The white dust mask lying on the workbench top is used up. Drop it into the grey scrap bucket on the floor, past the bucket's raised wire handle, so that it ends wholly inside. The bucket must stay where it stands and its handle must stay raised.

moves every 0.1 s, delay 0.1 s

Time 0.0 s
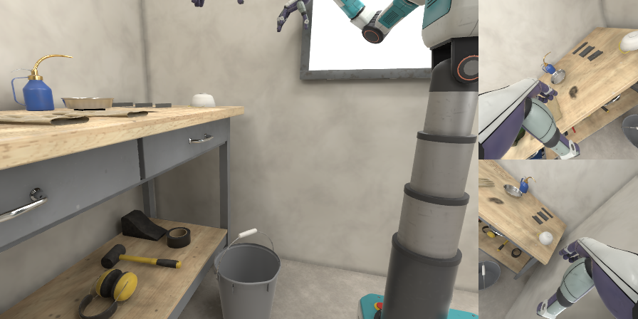C515 R555432555500600500404500529093t515490622i521603619m504605623r487605619l472601598e645433552 L487442442500600500596500471093t515510622i521397619m504395623r487394619l472399598e528426361

hold
Rt500498500i500502499
Rt500491498i500510495m500506497r500503499
Rt500482493i500518489m500516491r500511494l499506496
Rt500478486i500521485m500522485r500518489l498513490
Rt499482487i500517485m500520484r500524482l497519482
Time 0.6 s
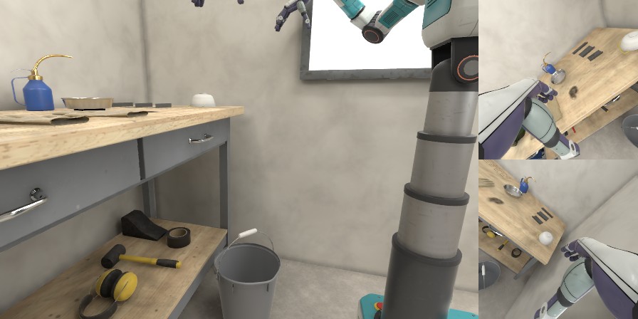C515 R555432555500600500404500529093t515477618i521617613m504616617r487612616l471605596e645433552 L487442442500600500596500471093t515510622i521397619m504395623r487394619l472399598e528426361

Ri500510489r500517485l497517482
Rt500496495m500506494
Rt501498497
Rl500501498
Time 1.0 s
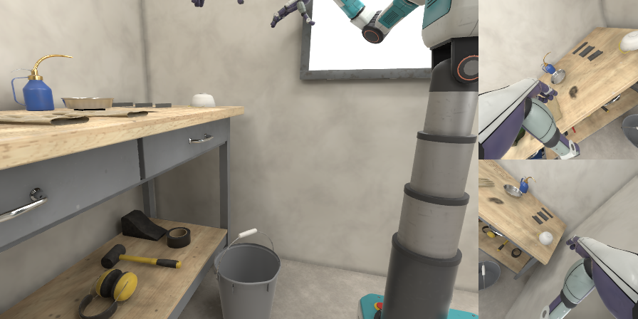C515 R555432555500600500404500529093t514463607i521631600m504632604r487632600l468623577e645433552 L487442442500600500596500471093t515510622i521397619m504395623r487394619l472399598e528426361

R496503499 L501500499
R489508499500501501500 L502500499500501500500
R480515499500503503500 L503499499500503500500
R472521498500504504500 L504499499500505500500
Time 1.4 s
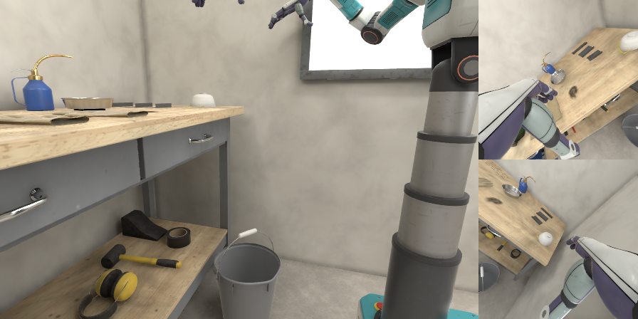C515 R552435555499600500405499530093t515463605i521631599m504632603r487633599l468624576e643433552 L487442442500600500595500470093t515510622i521397619m504395623r487394619l472399598e529427360

R466525498500505506500 L506500498500507500500
R462529498500507508500 L508500498500508500500
R460530498500508509500 L509499497500509500500
R460530498500509509500 L510499497500510500500
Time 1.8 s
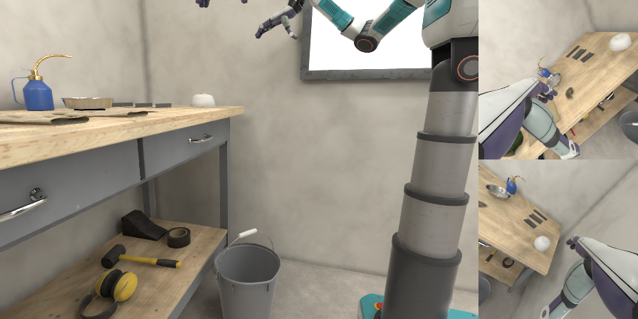C515 R536447554490599500408490538093t515463605i521631599m504632603r487633599l468624576e635442549 L490442441500600500592500460093t515510622i521397619m504395623r487394619l472399598e529427358

R460530497500510510500 L511499497500511500500
R459531498500510511500 L512500496500511499500
R459531500500510511500 L512500496500512499500
R459530501500510511500 L512499497500512500500
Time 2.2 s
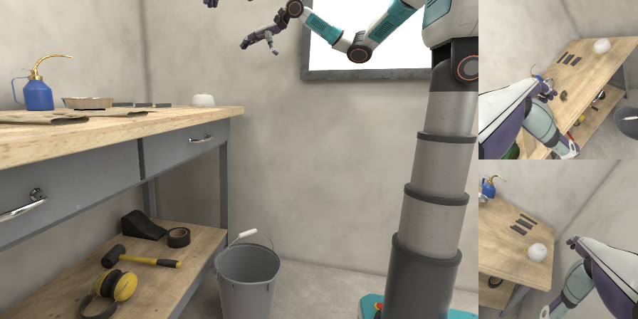C515 R517460553475597502417478551093t515463605i521631599m504632603r487633599l468624576e625454542 L495442440500600500584500445093t515510622i521397619m504395623r487394619l472399598e530428353

R458528502500511511500 L511499496501512500500
R458528504500511511500 L512500496500512500500
R458527506500510510500 L511500496500512500500
R457525508500509510500 L511499497500511500500
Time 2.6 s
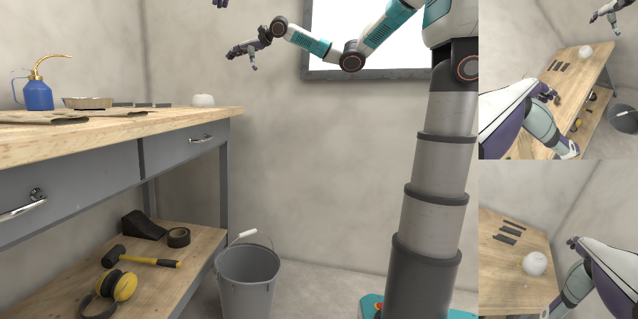C515 R498472555461592506430466563093t515463605i521631599m504632603r487633599l468624576e613464532 L500442438500600500572500431093t515510622i521397619m504395623r487394619l472399598e532429348

R459523510500508509500 L510499497500510499500
R461520511500507508500 L509499497500509499500
R466515512500506506500 L508500498500508500500
R471512512500505505500 L507500499500507500500
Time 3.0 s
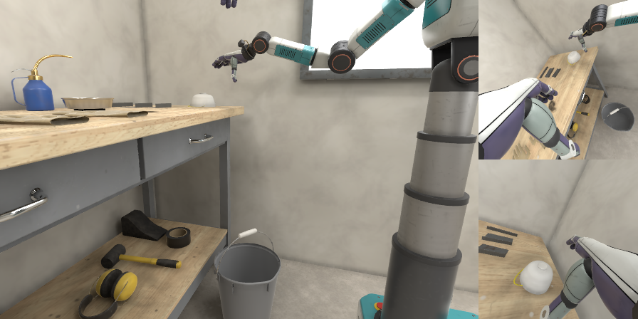C515 R480482559452587511442459570093t515463605i521631599m504632603r487633599l468624576e599466521 L504442437500600500561500421093t515510622i521397619m504395623r487394619l472399598e533430345

R476509511501504504500 L505499499500505500500
R481506510500503503500 L504499499500503500500
R489503508500502502500 L502500499
hold
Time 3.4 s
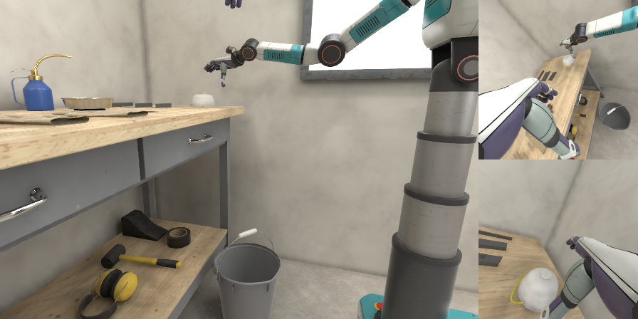C515 R469485564448585513447456573093t515463605i521631599m504632603r487633599l468624576e587461515 L506442437500600500555500417093t515510622i521397619m504395623r487394619l472399598e534430344

R500500501
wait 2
R501499500
L501501500
L501502500
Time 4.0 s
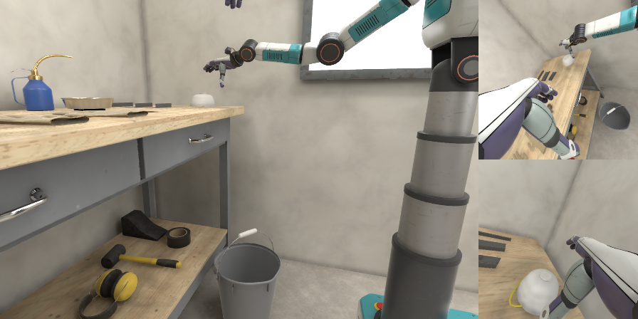C515 R469485564448584514448456573093t515463605i521631599m504632603r487633599l468624576e585460514 L506442437500600500555500417093t515510622i521397619m504395623r487394619l472399598e534431344

Re501503503 L500503500e500504500
Re501505504 L500504500e499507500
Re500506503 L500506500e499508501
R500498500e500506502 L501506500e500509501
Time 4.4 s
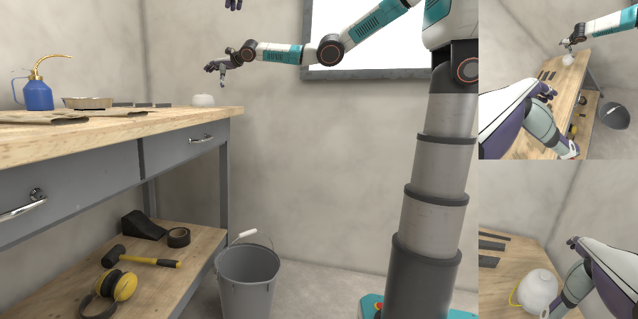C515 R469485565448584514448456573093t515463605i521631599m504632603r487633599l468624576e586461515 L506444437500600500555500417093t515510622i521397619m504395623r487394619l472399598e534432344

Re500507502 L501508499e499510501
Re500508503 L501509500e499511500
Re500509503 L500510500e499512501
Re500510503 L500510500e499514501
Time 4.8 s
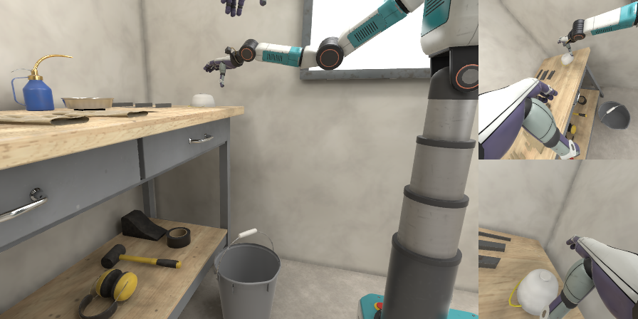C515 R469485565448584514448456573093t515463605i521631599m504632603r487633599l468624576e586464516 L506448437500600500555500417093t515510622i521397619m504395623r487394619l472399598e534437344

Re499511504 L501512500e499515501
Re499512504 L501513500e499515501
Re499512504 L500514500e499516501
Re499513504 L500515500e499517501
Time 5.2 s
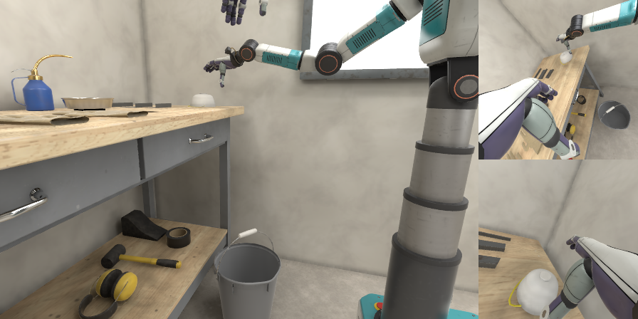C515 R469485565448584514448456573093t515463605i521631599m504632603r487633599l468624576e586469518 L506453437500600500555500417093t515510622i521397619m504395623r487394619l472399598e533443345

Re498514504 L501516500e498519501
Re498514504 L501517500e498519501
Re497514504 L500517500e498520501
R501497500e497514505 L500518499e498521501
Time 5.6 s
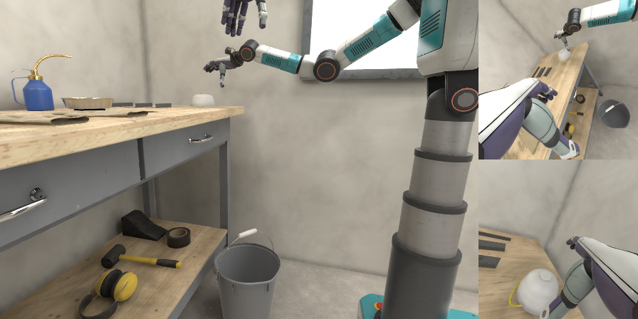C515 R469485564448584514448456573093t515463605i521631599m504632603r487633599l468624576e585475519 L506461437500600500555500417093t515510622i521397619m504395623r487394619l472399598e532451345

Re497515505 L500519500e498522501
R500499500e496515505 L500520500e498522500
Re495515505 L501520500e497522500
Re495515505 L501521499500500499500e497523501
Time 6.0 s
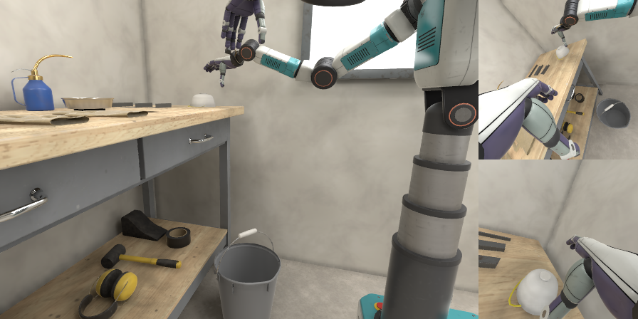C515 R469485565448584514448456573093t515463605i521631599m504632603r487633599l468624576e584481521 L506469437500600500555500417093t515510622i521397619m504395623r487394619l472399598e531461345

Re495515504 L500521500e497524501
Re495514504 L500522500e497524501
Re495514504 L500522500e498523500
Re494513504 L501522500e498523500
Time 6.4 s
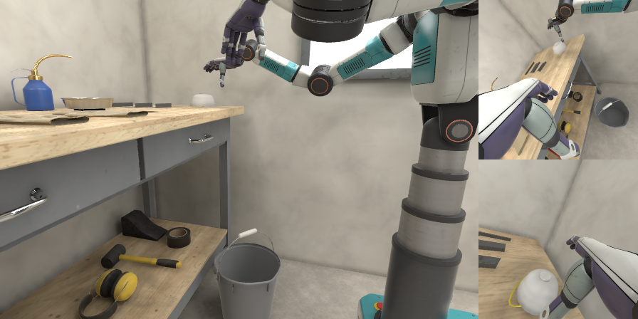C515 R469485565448584514448456573093t515463605i521631599m504632603r487633599l468624576e581488523 L506479437501600500555500417093t515510622i521397619m504395623r487394619l472399598e530472346

Re494513504 L501521500e497523500
Re494513504 L500521500e497523500
Re494513504 L500520500e497522500
Re493512504 L500519500e496521501
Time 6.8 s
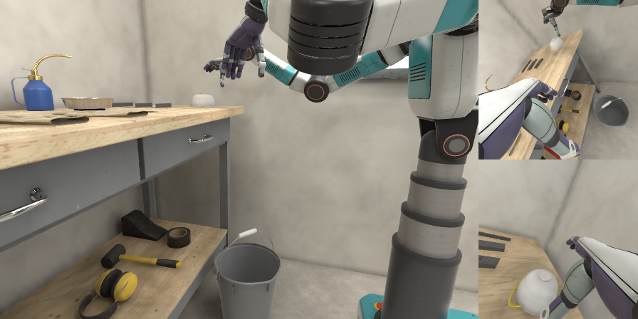C515 R469485565448584514448456573093t515463605i521631599m504632603r487633599l468624576e579494525 L506489437501600500555500417093t515510622i521397619m504395623r487394619l472399598e529482346

Re493513504 L500519499e496522501
R501499500e493513504 L500520499e496523501
Re493512504 L501520500e496523501
Re493511504 L501519500e496521501
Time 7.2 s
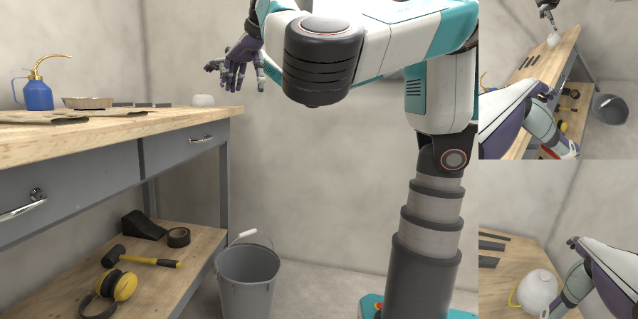C515 R469485565448584514448456573093t515463605i521631599m504632603r487633599l468624576e576500527 L506498437501600500555500417093t515510622i521397619m504395623r487394619l472399598e528492346

Re492511504 L501518500e496521501
Re492511504 L500519500e495521501
Re491511504 L500520500e495522501
Re491511503 L500520500e495523501
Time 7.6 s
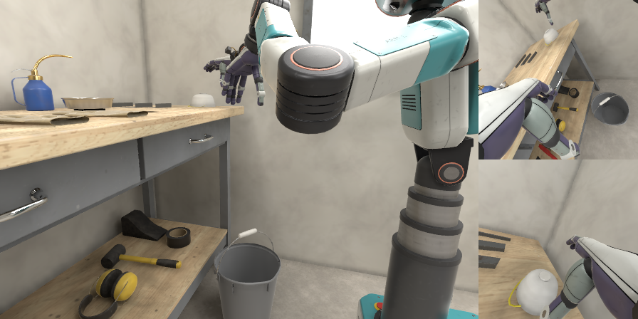C515 R469485565448584514448456573093t515463605i521631599m504632603r487633599l468624576e573505529 L506507437501600500555500417093t515510622i521397619m504395623r487394619l472399598e526501346

Re491511503 L500519500e495522501
Re491510503 L501519500e495522501
Re491510503 L501519500e495522501
Re491510503 L500519500e495522501
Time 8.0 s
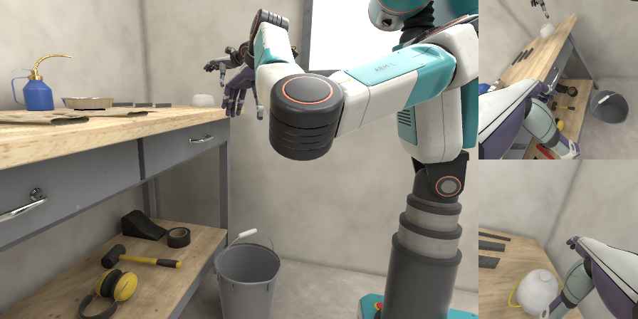C515 R469485565448584514448456573093t515463605i521631599m504632603r487633599l468624576e569510530 L506516437501600500555500417093t515510622i521397619m504395623r487394619l472399598e524511347

Re491510503 L500519500e495522501
Re491509503 L500518499e494521501
Re491509503 L501517499e494521502
R500500499e491509503 L501517500e493521502
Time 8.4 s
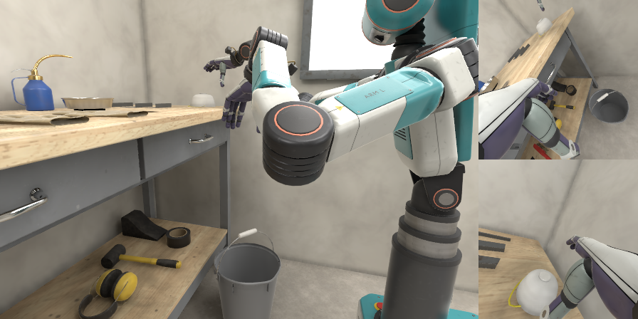C515 R469485565448584514448456573093t515463605i521631599m504632603r487633599l468624576e565514532 L506524437501600500555500417093t515510622i521397619m504395623r487394619l472399598e521521347

Re491509503 L500516500e492520503
R500500500e491508503 L500515500e493519503
Re492507502 L501514500e494517502
Re493506501 L501512500e495515502
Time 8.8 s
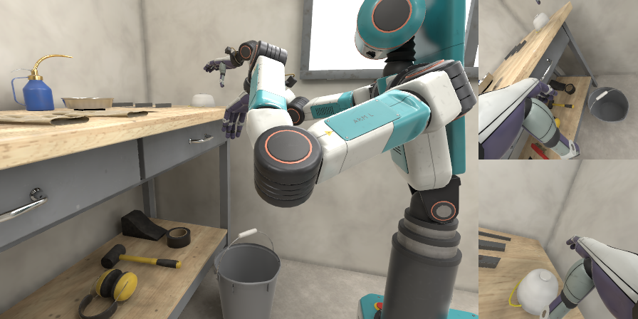C515 R469485565448584514448456573093t515463605i521631599m504632603r487633599l468624576e561518533 L506532437501600500555500417093t515510622i521397619m504395623r487394619l472399598e518530348

Re494505501 L500512500e496514501
Re495505501 L501511500e497513501
R500501500e495505501 L501510500e497512501
Re495504501 L500509500e497511501
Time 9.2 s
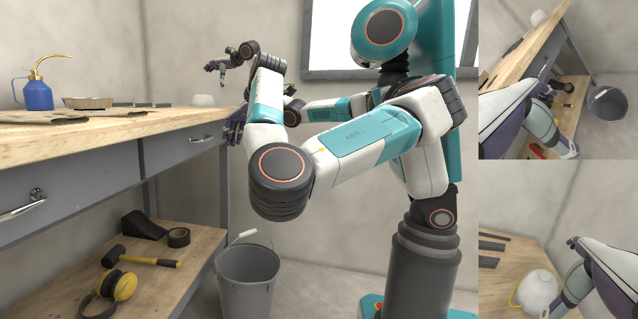C515 R469485565448584514448456573093t515463605i521631599m504632603r487633599l468624576e558520534 L506537437501600500555500417093t515510622i521397619m504395623r487394619l472399598e516536349

Re496504501 L500509500e497510501
R501500500 L501507500e497508500
L501505500e498507500
L500504500e499506500
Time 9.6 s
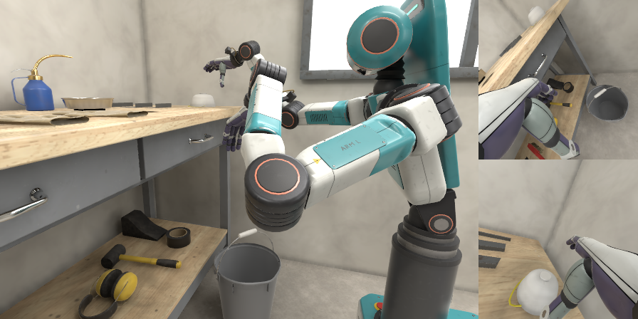C515 R469485565448584514448456573093t515463605i521631599m504632603r487633599l468624576e556522534 L506541437501600500555500417093t515510622i521397619m504395623r487394619l472399598e515540349

R500500500 L501503500e499504500
L501502500e499503500
hold
L500500499500500501500
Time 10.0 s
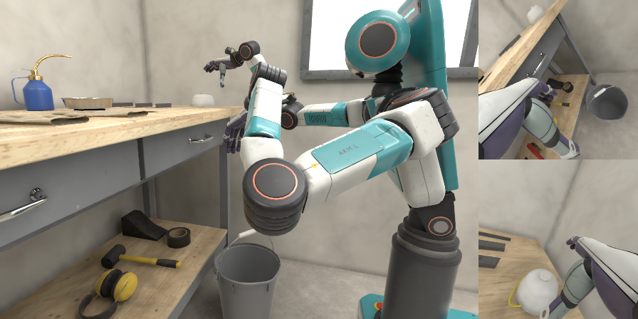C515 R469485565448584514448456573093t515463605i521631599m504632603r487633599l468624576e556523534 L506542437501600500555500417093t515510622i521397619m504395623r487394619l472399598e514542349

hold
hold
hold
R495504503499501499500
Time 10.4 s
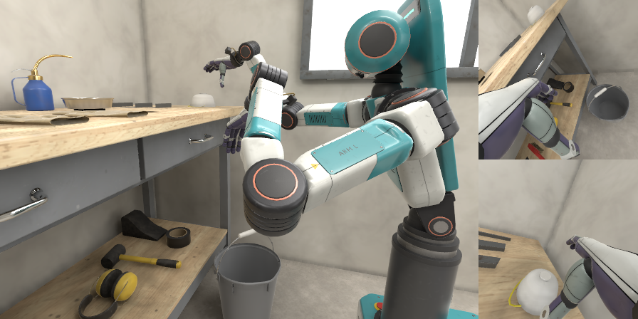C515 R469485565448584514448456573093t515463605i521631599m504632603r487633599l468624576e555523534 L506542437500600500555500417093t515510622i521397619m504395623r487394619l472399598e515542349

R487508507497502498500
R480512511494503496500
R477516513491504495500
R478522512490504494500
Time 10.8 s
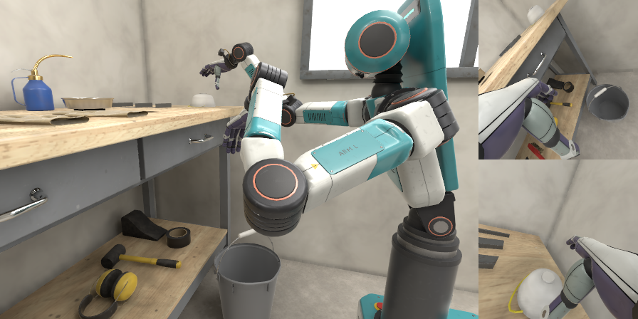C515 R463490568452587510449464578093t515463605i521631599m504632603r487633599l468624576e553519532 L506542437500600500555500417093t515510622i521397619m504395623r487394619l472399598e514542349

R481527511490505493500
R488528508492504494500
R494527503494503496500t500501500i500496503m500497502r500498502l501499502
R498524502496502498500t500504502i500495504m500495504r500495505l501497505
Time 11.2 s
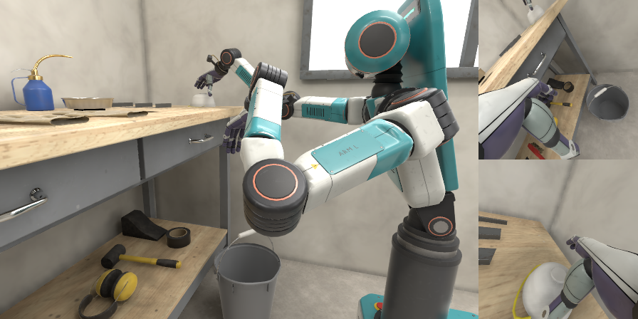C515 R456501572461592500451480585093t515463605i521631599m504632603r487633599l468624576e549512527 L506542437500600500555500417093t515510622i521397619m504395623r487394619l472399598e515542349

R500519500498501499500t500503502i500497502m500498501r500493506l502495507
R501513500t500501500i500499501m500499501r500499501l500499501
R501509500t500503502i500496503m500497503r500498502l501498502
R500505500t500505503i500496504m500495504r500496504l501497504
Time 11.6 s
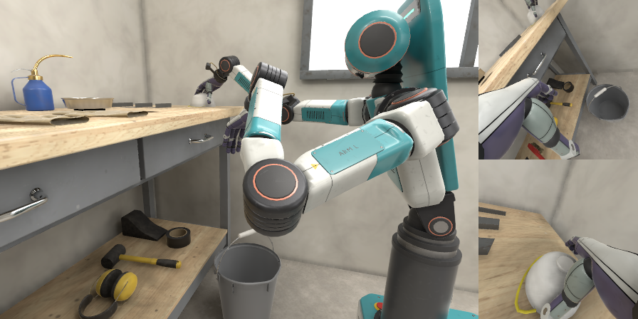C515 R456509572462593497452483586093t515465607i521627602m504629606r487628604l469621581e549516527 L506542437500600500555500417093t515510622i521397619m504395623r487394619l472399598e515542349

Rt500506503i500495504m500495504r500495504
Rt500501501i500501500m501500500r500496503
R501499500t500506504i500497502m500498502r500499501
Rt500507505i500496503m500497502
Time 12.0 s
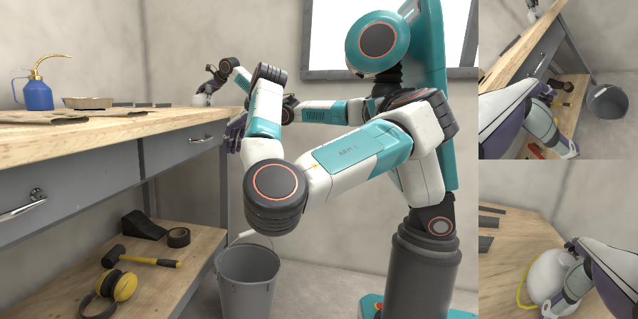C515 R456510572462593497452483586093t515470610i521623606m504625609r487623608l470617586e549518527 L506542437500600500555500417093t515510622i521397619m504395623r487394619l472399598e515542349

Rt500508505i500495503r500496503l501496504
Rt500498501i500498502l501497503
Rt500500501i500497503m500496503r500493505l501495505
Rt500504503i500494505m500493506r500492505l501493506
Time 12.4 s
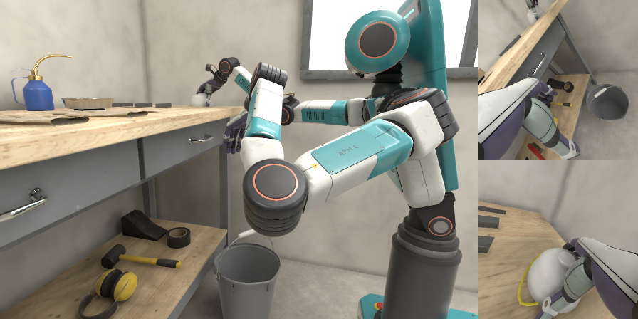C515 R456510572462593497452483586093t515475615i521619609m504622611r488619611l471614589e549518527 L506542437500600500555500417093t515510622i521397619m504395623r487394619l472399598e515542349

Rt500510504i500490506m500490507r500490506l500491507
Rt500509504i500489507m500489507r500489506l500490507
Rt500506502i500489506m500489506r500489504l500491506
Rt500504502i500501499m500489504r500489502l500492505
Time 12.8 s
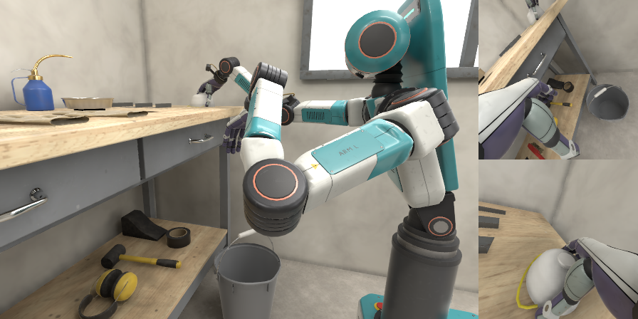C515 R456510572462593498452483586093t515485619i521610616m504610620r488607618l472603597e549518527 L506542437500600500555500417093t515510622i521397619m504395623r487394619l472399598e515542349

Rm500489502r500493501l500493504
Rt499498498i500497501m500502499r500498501l500499500
Rt498507501i500490505m500502500
Rt498515502i500487505m500501500
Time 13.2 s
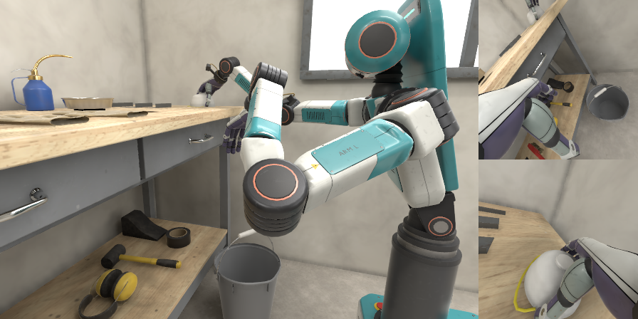C515 R456510572462593498452483586093t516483619i521608617m504605622r488602619l472597601e549517528 L506542437500600500555500417093t515510622i521397619m504395623r487394619l472399598e515542349

Rt500516503i500489504m500496501r500497501
Rt499508502i499488504m500495502
R500500500t499508501i499487504m500495502r500495501l500499501
R500497499t498505500i499488504m500497501r500496501
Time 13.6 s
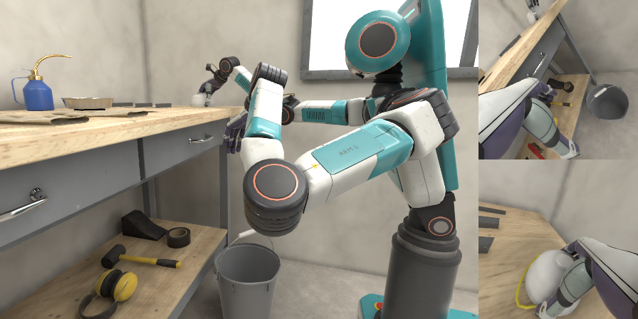C515 R456510572462593497452483586093t517488621i521606618m504604623r488602620l471599600e549517527 L506542437500600500555500417093t515510622i521397619m504395623r487394619l472399598e515542349

R502491498t498502499i500492502m500499500r500498500
R505482496 L501499500
R509477495
R512476493t500504501i499495501
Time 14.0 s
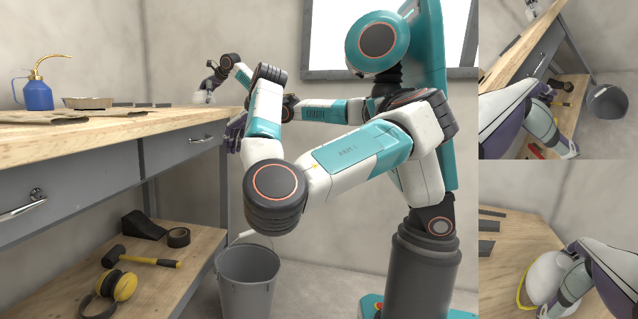C515 R457505571462593497452483586093t515487619i522603619m504602623r488600620l471598601e549515527 L506542437500600500555500417093t515510622i521397619m504395623r487394619l472399598e514542349

R513479493
R512482493t501504501
R510485494
R506491497
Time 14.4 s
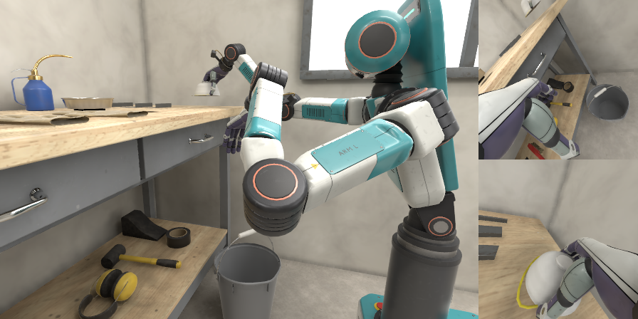C515 R462496568462593498452483586093t515487620i521603619m504602623r488600620l471598601e549513528 L506542437500600500555500417093t515510622i521397619m504395623r487394619l472399598e514542349

Rt500506501i500494502m500498500l500498501
hold
hold
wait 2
R509494500503498501500
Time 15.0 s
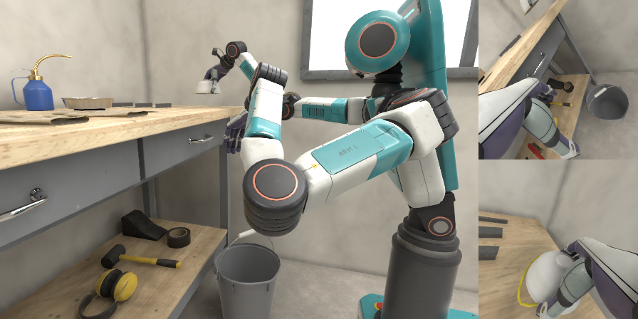C515 R463495568462593497452483586093t516489621i521602619m504601623r488600620l471596602e550512528 L506542437500600500555500417093t515510622i521397619m504395623r487394619l472399598e514542349

R520488500506495502500
R532482501508493502500
R540480501510492502500e521514522
R547478502511490503500e526515525
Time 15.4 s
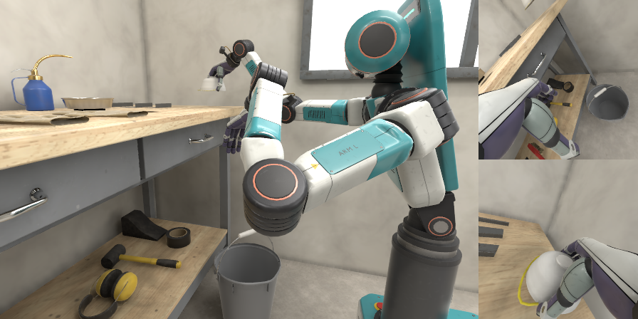C515 R471490568460592502447475581093t515489621i521602620m504601623r488600620l471596602e553517532 L506542437500600500555500417093t515510622i521397619m504395623r487394619l472399598e514542349

R551479502511488504500e528515525
R552484501510487505500
R553489501509486504500
R552496501508485504500
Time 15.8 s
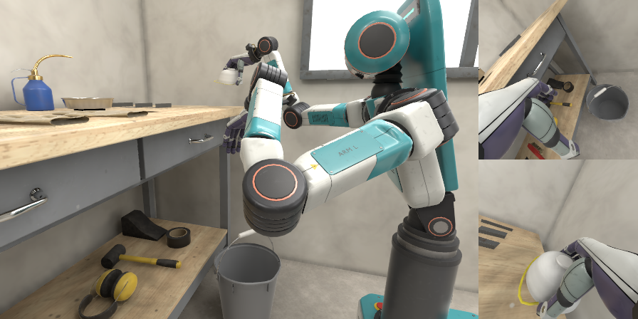C515 R492482569453588511437458566093t515490621i521601620m504601623r488600620l471596602e566524543 L506542437500600500555500417093t515510622i521397619m504395623r487394619l472399598e514542349

R550504499507484503500t501505501i500495501m500499500
R545516497505482502500
R540527494503482501500
R533537492501483498500e536534505
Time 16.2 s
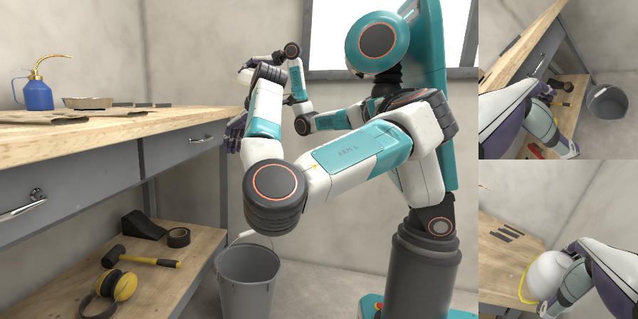C515 R513484568446584508426448543093t516491621i521601620m504600623r488600620l471596602e580535550 L506542437500600500555500417093t515510622i521397619m504395623r487394619l472399598e514542349

R526544489500483496500t499506502i499492502m500496500l501497501e537534501
R519548487500484495500e537534498
R513550484500486495500e529534492 L500500500
R509551483500487494500e518534487
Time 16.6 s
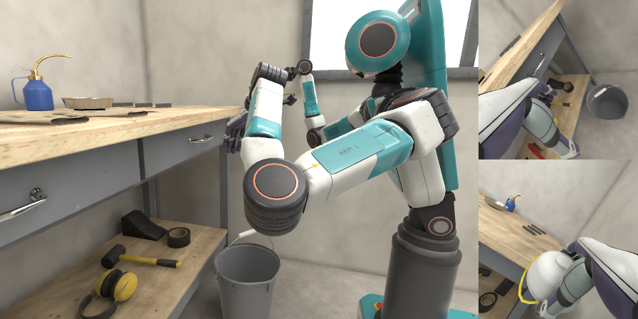C515 R525502562449586497416451523093t516490622i521598620m504598623r488600620l472593602e595550550 L506542437500600500555500417093t515510622i521397619m504395623r487394619l472399598e515542349

R506550482501488494500e513533483
R503551481502490494500e512531481
R502550479502491494500t501509501e513530480
R501549478502491494500t501510501e513528480
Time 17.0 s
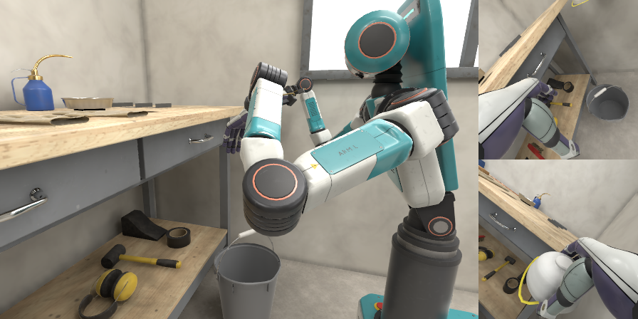C515 R528525554457590490410458506092t515490622i521598621m504597623r488600620l472593603e602565543 L506542437500600500555500417093t515510622i521397619m504395623r487394619l472399598e514542349

R500549478503491494500t501511502r500499500e514526479
R500548476504492495500t501511502i500494502m500498500e515524478
R500548475504492495500t501512502i500493502m500497500e517523476
R499547474504493496500e517522476
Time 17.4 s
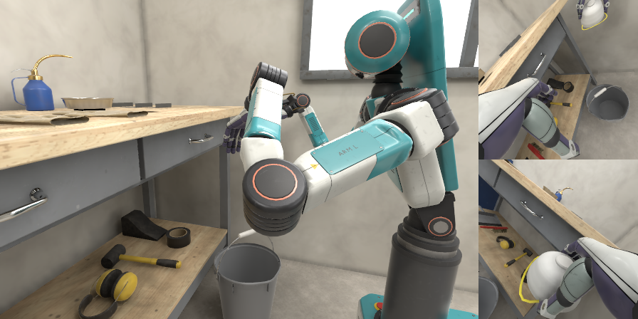C515 R529547544466593490407465492090t516492622i521599620m504597623r488599620l472593603e609577533 L506542437500600500555500417093t515510622i521397619m504395623r487394619l472399598e514542349

R499546473505493496500t500514502i500489502m500496500r500499500l500499501e518520475
R499547471505493497500e518519474
R500546470505493498500t500516502m500496500r500499500l500498501e520517473
R500545470506494498500t501517502r500499500e520515473
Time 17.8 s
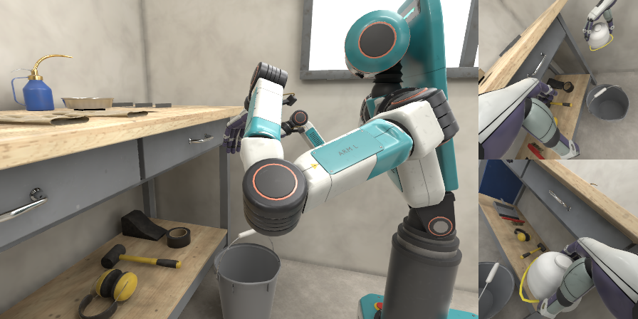C515 R528568532472596493406472480088t516493622i521596621m504595623r488598620l472592603e616586521 L506542437500600500555500417093t515510622i521397619m504395623r487394619l472399598e514542349

R500544469507494498500t501518502i499491502r500499500e520513473
R500544467507494499500e521512472
R500543466506494500500e521511470
R501542466506494501500i500489502m500496500r500499500
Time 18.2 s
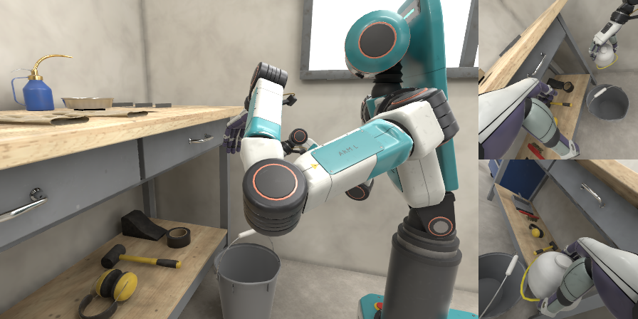C515 R528589519475597500408477468086t515494623i521597621m504594623r488597620l472591604e625592509 L506542437500600500555500417093t515510622i521397619m504395623r487394619l472399598e514542349

R502541465507495502500
R503541463508495503500
R503540462508495503500t501517501m500497501r500499500l500499500
R504539461507495504500
